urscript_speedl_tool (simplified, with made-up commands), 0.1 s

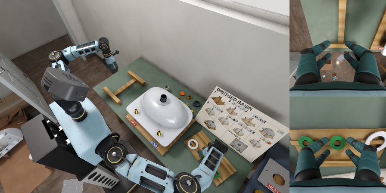R 307 971 208, 0 100 0, -49 0 87, 43, tips 19 -30 132, 19 29 131, -19 29 132, -19 -29 132. L -304 764 822, 0 100 0, 68 0 -73, 35, tips 19 25 131, 19 -25 131, -19 -25 131, -19 25 131. Base. Camera 1013, -6 81 58, 100 7 0

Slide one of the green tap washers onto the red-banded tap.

right: speedl(in_tool([-0.003, -0.005, 0.039, 0.00, 0.00, 0.00]), a=5)
right: rq_move(162)
right: set_thumb([0.000, 0.031, 0.000])
right: set_index([0.000, -0.031, 0.000])
right: set_middle([0.000, -0.031, 0.000])
right: set_ring([0.000, 0.031, 0.000])
left: speedl(in_tool([0.000, 0.000, 0.000, 0.00, 0.00, 0.00]), a=5)
left: rq_move(176)
left: set_thumb([0.000, 0.000, 0.000])
left: set_index([0.000, 0.000, 0.000])
left: set_middle([0.000, 0.000, 0.000])
left: set_ring([0.000, 0.000, 0.000])
set_base([0.000, 0.000, 0.00])
